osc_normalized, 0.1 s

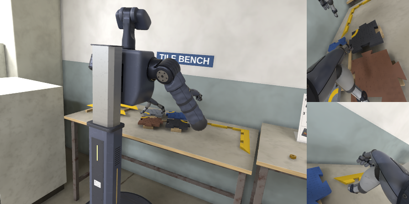R 575 -200 183, 50 2 -87, 76 -48 43, 70, tips 15 4 124, 21 89 125, 4 89 126, -12 89 121, -28 91 108. L 401 27 72, -3 -4 -100, -63 78 -1, 96, tips 15 36 106, 21 -129 107, 4 -130 109, -13 -130 105, -30 -124 85. Base. Camera -860 -682 530, 85 48 -24, 50 -86 6

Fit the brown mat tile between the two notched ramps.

[0.000, 0.000, 0.000, 0.000, 0.000, 0.000, -0.45, 0.000, 0.000, 0.000, 0.000, 0.000, 0.000, 0.000, 0.000, 0.000, 0.000, 0.000, 0.000, 0.000, 0.000, 0.000, 0.002, 0.004, -0.035, 0.000, 0.000, 0.000, -1.00, 0.000, 0.000, 0.000, 0.000, 0.000, 0.000, 0.000, 0.000, 0.000, 0.000, 0.000, 0.000, 0.000, 0.000, 0.000, 0.000, 0.000, 0.000]
